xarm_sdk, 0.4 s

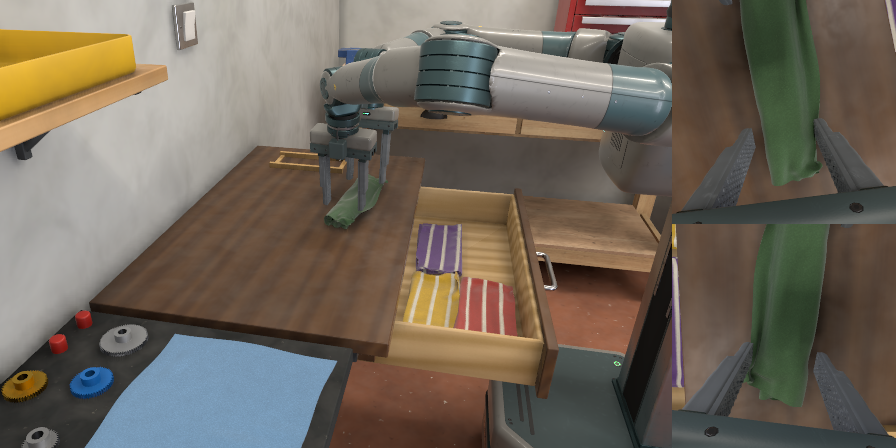R 648 -32 847, 0 14 -99, 99 -13 -2, 70. L 671 124 847, 0 -14 -99, -99 13 -2, 68. Base. Camera 461 1190 1333, 19 -88 -45, -98 -21 1
right.set_servo_cartesian([648.5, -32.4, 846.6, -179.1, -7.9, 82.6])
right.set_gripper_position(462)
left.set_servo_cartesian([670.5, 123.7, 847.4, -178.9, -7.8, -97.4])
left.set_gripper_position(449)
base.move(0.0, 0.0, 0.0)

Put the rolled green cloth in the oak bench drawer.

right.set_servo_cartesian([649.4, -32.4, 826.3, -179.2, -8.0, 82.6])
left.set_servo_cartesian([671.5, 123.0, 826.2, -178.9, -7.8, -97.3])
base.move(0.0, -0.1, 0.0)
